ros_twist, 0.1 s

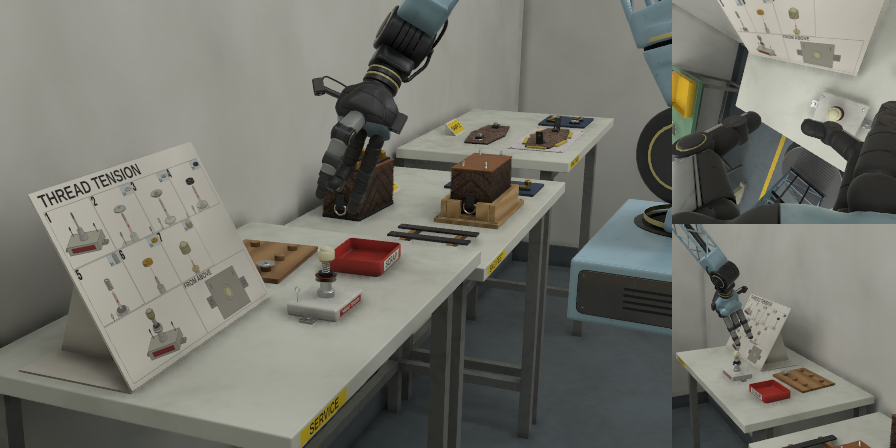R 607 42 230, 19 60 -77, 33 -78 -53, 51, tips 0 -43 169, 30 123 159, 0 32 160, -30 123 159. Camera -93 1389 578, 44 -86 -27, -89 -46 0

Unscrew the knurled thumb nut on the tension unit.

twist: {linear: {x: -0.002, y: -0.062, z: -0.034}, angular: {x: -0.37, y: 0.63, z: -0.74}}
gripper: {position: 0.040}
thumb: {thumb_x: 0.000, thumb_y: 0.032, thumb_z: -0.005}
index: {index_x: 0.000, index_y: 0.000, index_z: 0.000}
middle: {middle_x: 0.000, middle_y: 0.000, middle_z: 0.000}
ring: {ring_x: 0.000, ring_y: 0.000, ring_z: 0.000}
